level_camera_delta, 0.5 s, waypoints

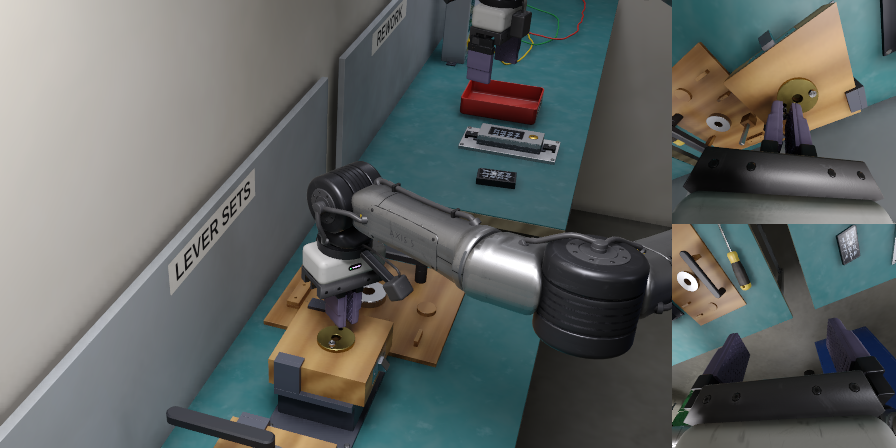R 269 547 1375, 0 100 0, 55 0 84, 94. L 28 724 945, 0 100 0, -87 0 -49, 8. Camera 861, 1 53 85, 100 -3 0

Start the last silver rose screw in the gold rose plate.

R500500500 L500516501500500500492
